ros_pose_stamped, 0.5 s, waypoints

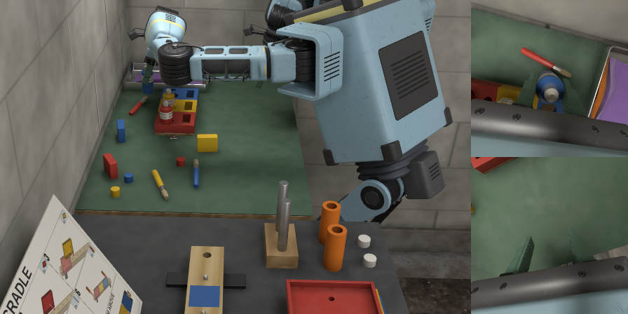R 294 143 141, 21 15 -97, 57 -82 0, 54. L 610 339 105, 23 22 -95, 69 -73 0, 36. Base. Camera -846 1510 898, 58 -64 -50, -73 -68 3
right_pose: {position: {x: 0.2937, y: 0.1431, z: 0.1415}, orientation: {x: -0.946, y: -0.296, z: -0.124, w: 0.039}}
right_gripper: {position: 0.0544}
left_pose: {position: {x: 0.6101, y: 0.3388, z: 0.1055}, orientation: {x: -0.918, y: -0.364, z: -0.146, w: 0.060}}
left_gripper: {position: 0.0363}
base: {forward: 0.0000, left: 0.0000, turn_left: 0.000}

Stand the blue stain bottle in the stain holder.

right_pose: {position: {x: 0.2934, y: 0.1432, z: 0.1415}, orientation: {x: -0.946, y: -0.296, z: -0.124, w: 0.040}}
left_pose: {position: {x: 0.5787, y: 0.2838, z: 0.1041}, orientation: {x: -0.918, y: -0.363, z: -0.147, w: 0.059}}
left_gripper: {position: 0.0308}
